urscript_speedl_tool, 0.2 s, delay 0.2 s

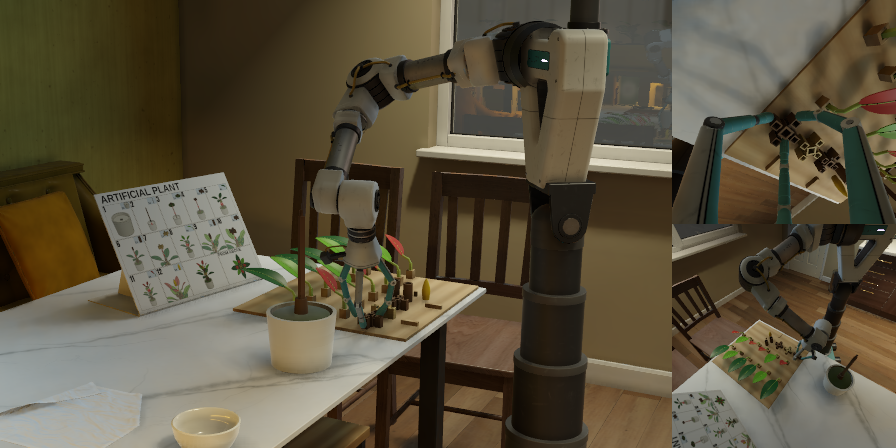R 70 667 2039, 6 96 28, 21 -28 93, 41, tips 0 -25 199, 23 14 199, -26 16 199. Base. Camera 698, 0 22 98, 100 -1 0

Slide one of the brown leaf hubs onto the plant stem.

speedl(in_tool([0.001, 0.018, -0.063, 0.00, 0.00, 0.00]), a=5)
rq_move(217)
set_thumb([0.000, 0.000, 0.000])
set_index([-0.005, 0.003, 0.000])
set_middle([-0.007, -0.001, 0.003])
set_base([0.000, 0.000, 0.00])
